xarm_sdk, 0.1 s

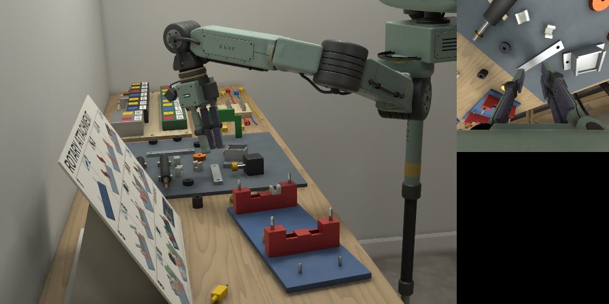R 721 -7 92, -14 15 -98, -73 -68 0, 30. Base. Camera 1058 1336 483, -26 -92 -29, -96 29 -5
arm.set_servo_cartesian([721.1, -7.4, 92.3, -180.0, 12.2, -46.8])
arm.set_gripper_position(215)
base.move(0.0, 0.0, 0.0)

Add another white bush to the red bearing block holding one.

arm.set_servo_cartesian([731.0, -47.5, 84.3, -180.0, 14.0, -54.8])
